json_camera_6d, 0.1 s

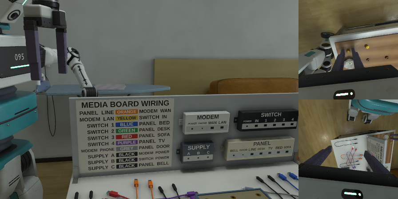R -270 -75 667, -2 97 23, 13 -23 97, 128. L -296 226 1241, 1 100 8, 98 -2 17, 28. Base. Camera 538, 2 -97 -23
{"right": {"position": [-0.270, -0.075, 0.667], "rotation": [-0.992, -0.046, 0.119, 0.126, -0.226, 0.966], "gripper": 0.128}, "left": {"position": [-0.296, 0.226, 1.241], "rotation": [-0.176, -0.082, 0.981, 0.984, -0.025, 0.175], "gripper": 0.028}, "base": [0.000, 0.000, 0.000]}

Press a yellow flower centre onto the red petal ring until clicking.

{"right": {"position": [-0.270, -0.075, 0.667], "rotation": [-0.992, -0.046, 0.119, 0.126, -0.226, 0.966], "gripper": 0.128}, "left": {"position": [-0.297, 0.226, 1.241], "rotation": [-0.176, -0.081, 0.981, 0.984, -0.026, 0.174], "gripper": 0.000}, "base": [0.000, 0.000, 0.000]}
